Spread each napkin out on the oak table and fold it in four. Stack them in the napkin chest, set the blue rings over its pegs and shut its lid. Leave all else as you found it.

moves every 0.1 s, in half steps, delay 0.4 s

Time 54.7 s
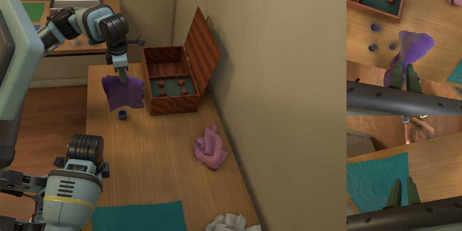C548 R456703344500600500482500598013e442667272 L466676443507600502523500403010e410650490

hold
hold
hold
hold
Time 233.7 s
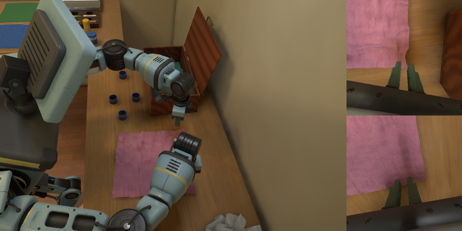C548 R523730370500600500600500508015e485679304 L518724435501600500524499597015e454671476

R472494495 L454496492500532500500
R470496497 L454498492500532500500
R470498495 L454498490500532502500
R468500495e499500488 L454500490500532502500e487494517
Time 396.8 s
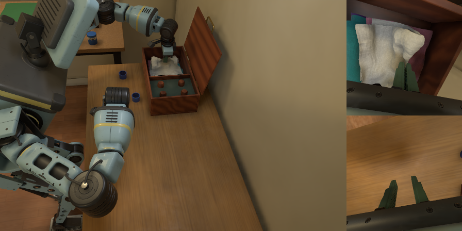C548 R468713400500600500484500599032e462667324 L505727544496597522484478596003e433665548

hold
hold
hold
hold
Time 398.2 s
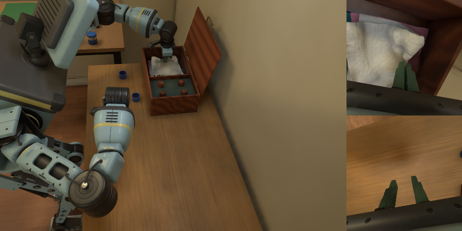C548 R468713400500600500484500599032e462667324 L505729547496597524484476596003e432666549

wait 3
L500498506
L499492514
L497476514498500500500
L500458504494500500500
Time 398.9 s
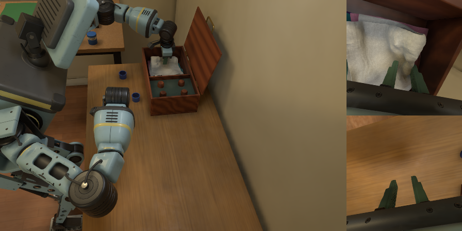C548 R468713400500600500484500599032e462667324 L505729547496597524484476596028e432666549

L502446494492500500500
L502438490494500500500
L501440486492500498500e496470496
L499444484490500498500
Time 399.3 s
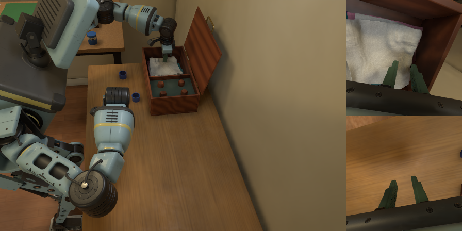C548 R468713400500600500484500599032e462667324 L505722549496598521484479596028e431664550

L495446482490500498500
L493448478488500499500
L491448472488500499500
L489448467490500498500
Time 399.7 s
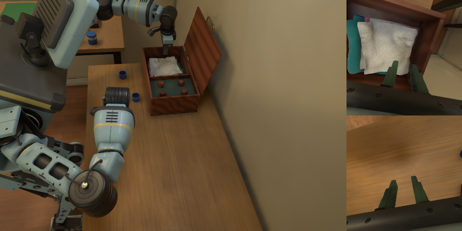C548 R468713400500600500484500599032e462667324 L504709545498599515484485598028e430659549

L487456471492500498500
L489468477492500500500
L495482486
hold
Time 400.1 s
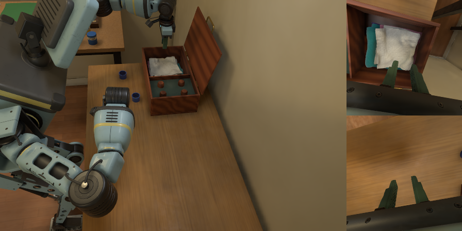C548 R468713400500600500484500599032e462667324 L503699540499600507484492598028e428655549

hold
hold
hold
L478502497498500498532e477494519
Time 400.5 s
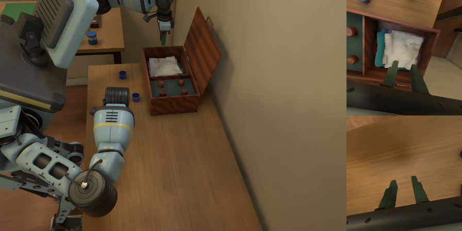C548 R468713400500600500484500599032e462667324 L501694536499600504484496599028e427653549

L454506492498500496500
L436510491498500496500
L426516489498500496500
L421522486498500494500
L419528484498500494500e428512547
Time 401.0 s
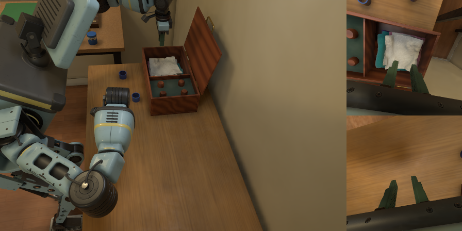C548 R468713400500600500484500599032e462667324 L496695536501600503484497599041e423653554

L419530484498500494500
L419534486498500494500
L421542486498500494500
L423550484500500494500
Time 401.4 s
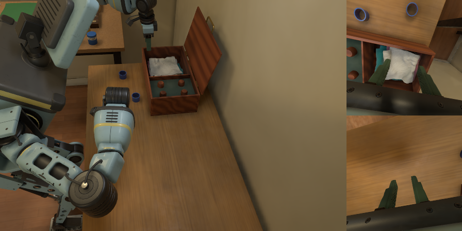C548 R468713400500600500484500599032e462667324 L479700533506600502484498599060e408656565

L435556487500500494500
L448560490500500496500
L462564494500500498500
L474566495
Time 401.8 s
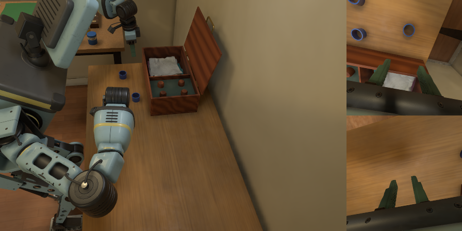C548 R468713400500600500484500599032e462667324 L462709529511599502483500599060e393662573

L484558497e490516504
L492546500e498506500
L496524500
hold
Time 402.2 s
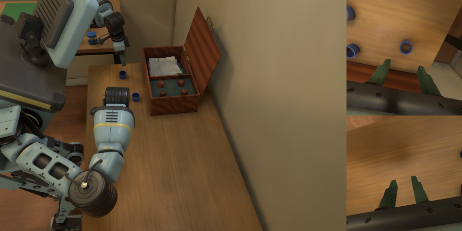C548 R468713400500600500484500599032e462667324 L453723528514599503483500599060e386669576

L500500500
hold
L500502500
L500516500
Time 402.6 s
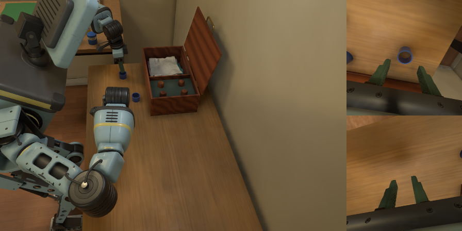C548 R468713400500600500484500599032e462667324 L452729528514599502483500599060e385670576

L500532500
L500538500
L500538500
L500538500
L498534502
L498520500
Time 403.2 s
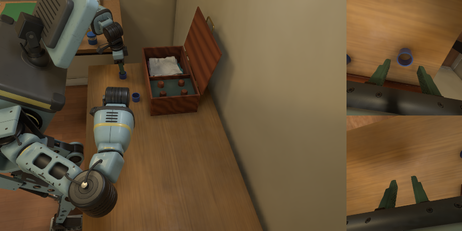C548 R468713400500600500484500599032e462667324 L452734528514599502483500599060e386672576

L500506500
hold
L500500500
L500500500500500500496
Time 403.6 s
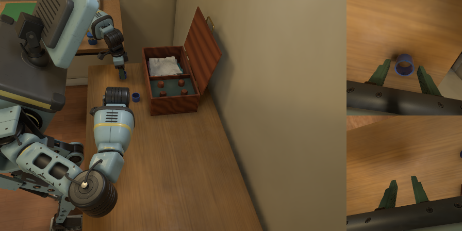C548 R468713400500600500484500599032e462667324 L451742528514599503484500599060e387674576

hold
L500500500500500500496
hold
L500500500500500500496
hold
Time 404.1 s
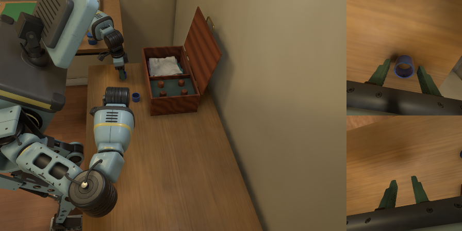C548 R468713400500600500484500599032e462667324 L451742528514599503484500599056e387674576

L500500500500500500496
hold
L500500500500500500496
hold
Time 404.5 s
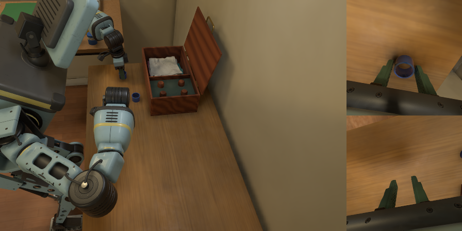C548 R468713400500600500484500599032e462667324 L451742528514599503484500599048e387674576

L500500500500500500496
hold
hold
hold
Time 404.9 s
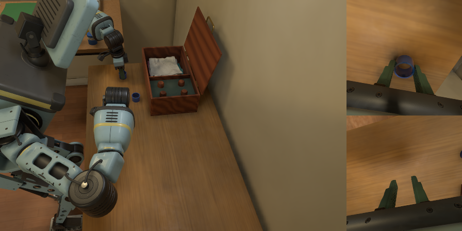C548 R468713400500600500484500599032e462667324 L451742528514599503484500599040e387674576

L500482500
L502460498
L502444496
L506436494
L510434492e510472494
L514434491e516470493
L523434485e527466489
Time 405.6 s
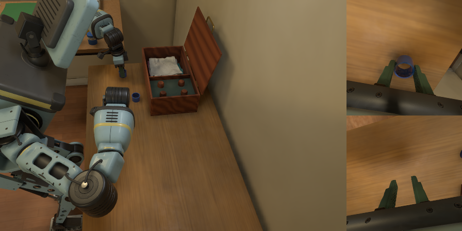C548 R468713400500600500484500599032e462667324 L452736527514599502483500599040e386672576

L535436480
L545440474
L551446472
L553458472
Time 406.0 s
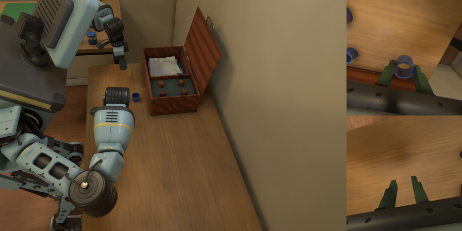C548 R468713400500600500484500599032e462667324 L454721525514599502484500599040e390666574

L553468472
L557476473
L563480473e554476464
L567484471e554476460
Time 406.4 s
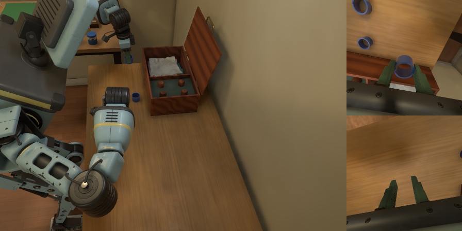C548 R468713400500600500484500599032e462667324 L464708520513599502484500599040e402659569

L567484471
L569486471
L573488471
L573492473
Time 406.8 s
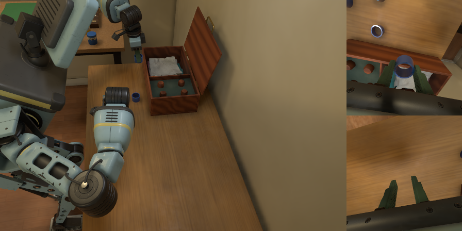C548 R468713400500600500484500599032e462667324 L478703514513599502484500599040e414654561

L571496475e548492448
L571498475
L571498475
L571504475
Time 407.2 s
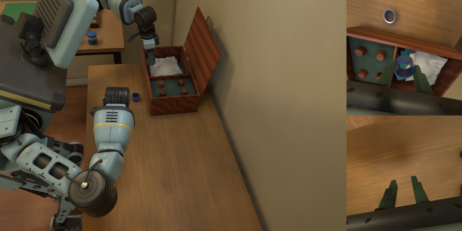C548 R468713400500600500484500599032e462667324 L493700507513599502484500599040e426652550

L569506479
L565506481
L559506483
L547506486
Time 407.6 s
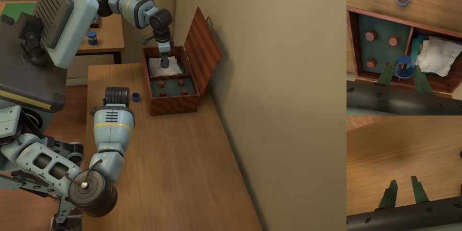C548 R468713400500600500484500599032e462667324 L511700501513599502484500599040e437653537

L534506492
L518504497500500498500
hold
hold
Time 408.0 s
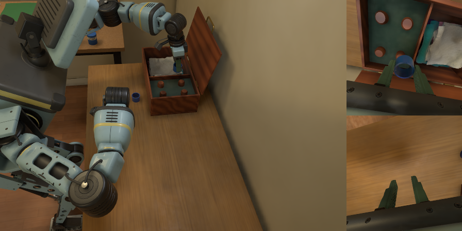C548 R468713400500600500484500599032e462667324 L524701497513599502483500599040e446656523

L500498500
hold
L500502500
L500508500
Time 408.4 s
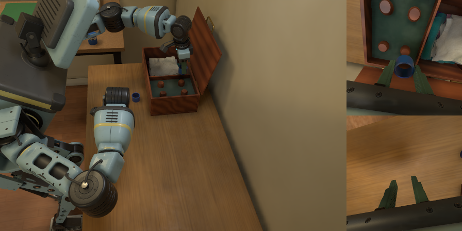C548 R468713400500600500484500599032e462667324 L526702496514599502483500599040e447657521

L500514500
L502522502
L502528502e500506504
L502532502
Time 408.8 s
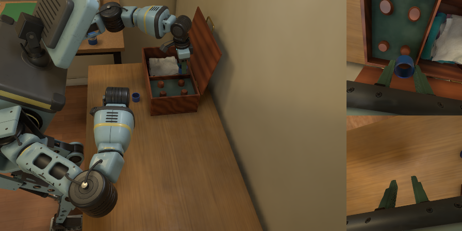C548 R468713400500600500484500599032e462667324 L526702496514599502483500599040e447658521

L500530500
L500532500
L500530500
L500530500
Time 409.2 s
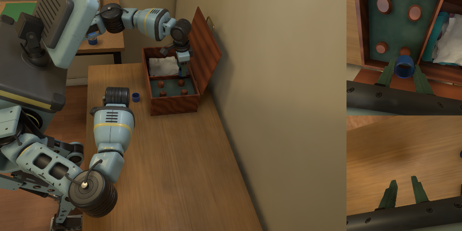C548 R468713400500600500484500599032e462667324 L527707497514599502484500599040e447659522

L500530500
L500530500
L500528500
L500524500
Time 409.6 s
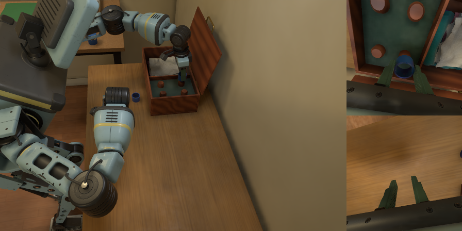C548 R468713400500600500484500599032e462667324 L527714497514599502483500599040e447663523

L500516500
L500508500
hold
hold
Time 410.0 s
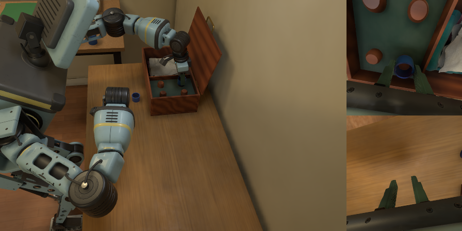C548 R468713400500600500484500599032e462667324 L527721497514599502484500599040e448666524

L500502500500500500510
L500502500500500500507
L500500500
L500498500
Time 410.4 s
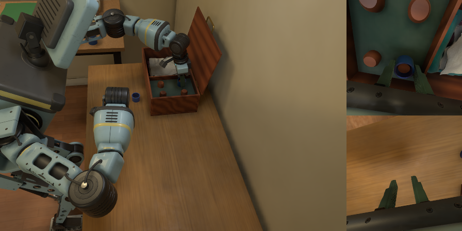C548 R468713400500600500484500599032e462667324 L527722497514599502484500599040e448666524

hold
hold
hold
hold
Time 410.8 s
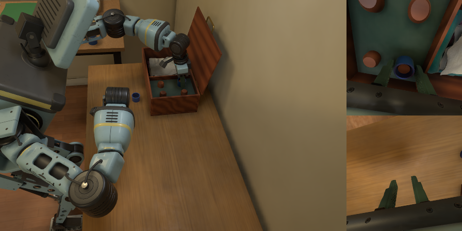C548 R468713400500600500484500599032e462667324 L527722497514599502484500599047e448666524

hold
L500480500
L500458500e496472494
L496444500
L492446500
L496468500
hold
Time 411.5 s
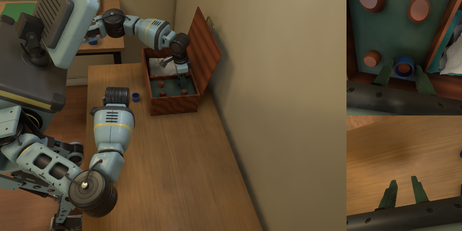C548 R468713400500600500484500599032e462667324 L527717497514599502483500599047e447663523

L500500498
hold
L494496500500500500513
L470478497
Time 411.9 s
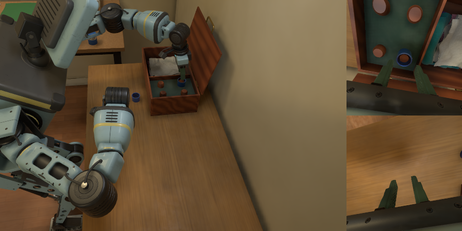C548 R468713400500600500484500599032e462667324 L526710497514599502483500599047e447660523

L442464491
L428472489
L426492489e464478550
L425500487e464480546
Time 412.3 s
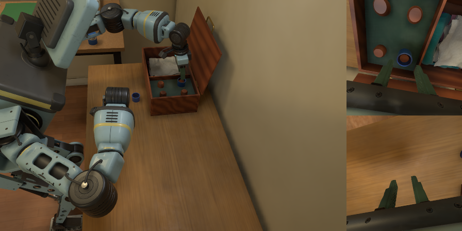C548 R468713400500600500484500599032e462667324 L524709496514599502484500599057e445658526

L419502486e466488544
L417502484500500502500e466490540
L419504484e468490535
L425506487e471492531
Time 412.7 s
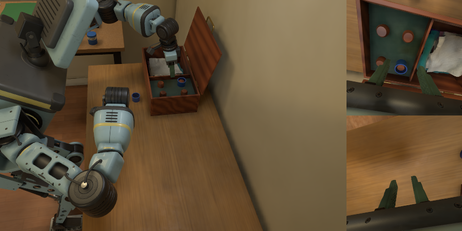C548 R468713400500600500484500599032e462667324 L509704494515599502484500599060e437653537

L429510487e475494525
L431524487
L435540487
L446554490
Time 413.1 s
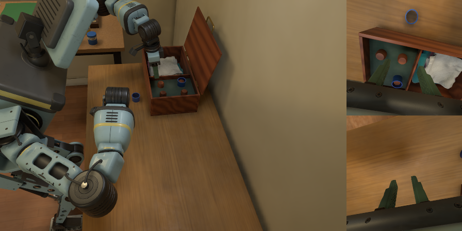C548 R468713400500600500484500599032e462667324 L491705491514599503484500599060e430651546

L462564494
L476566495e504522506
L488560497
L496550498
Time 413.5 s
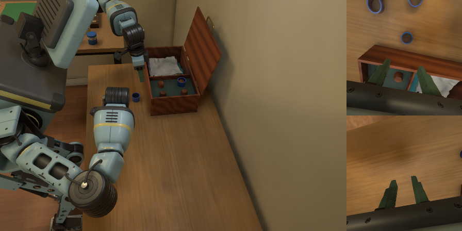C548 R468713400500600500484500599032e462667324 L475713488514599503483500599060e426653551

L498540500
L498522500
hold
hold
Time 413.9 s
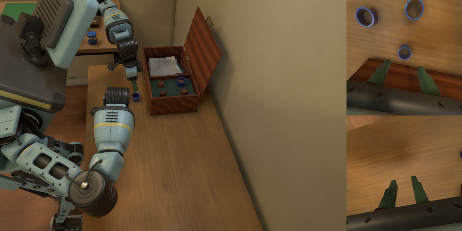C548 R468713400500600500484500599032e462667324 L472725487514599502483500599060e428658551

hold
L502516500
L502532500
L502540500
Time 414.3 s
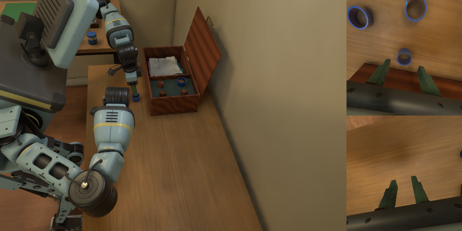C548 R468713400500600500484500599032e462667324 L472729487514599502484500599060e428660552

L504538500e508514496
L504538500e508510494
L502536500e506514498
L500522500
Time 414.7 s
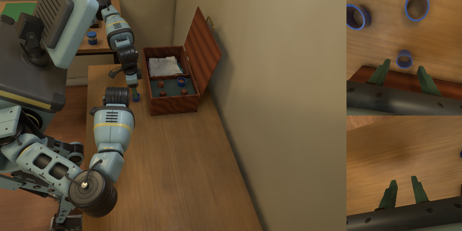C548 R468713400500600500484500599032e462667324 L472735487514599502484500599060e429663551

hold
L500500500
hold
L500500500500500500496
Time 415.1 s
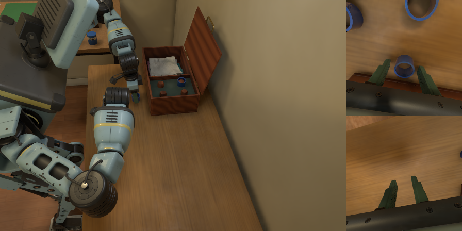C548 R468713400500600500484500599032e462667324 L472742487514599502484500599060e431665550

hold
hold
L500500500500500500496
hold
L500500502500500500496
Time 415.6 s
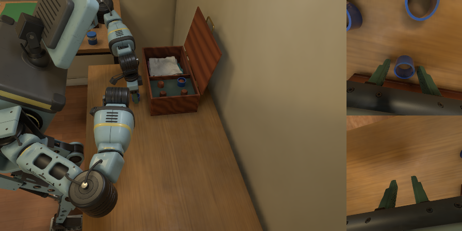C548 R468713400500600500484500599032e462667324 L472742487514599502484500599056e431665550

hold
L500500500500500500496
hold
L502500500500500500496
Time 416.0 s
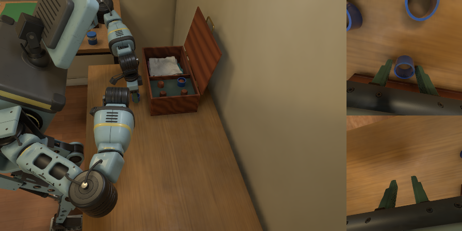C548 R468713400500600500484500599032e462667324 L472742487514599502484500599048e431665550

hold
L500500500500500500496
hold
hold
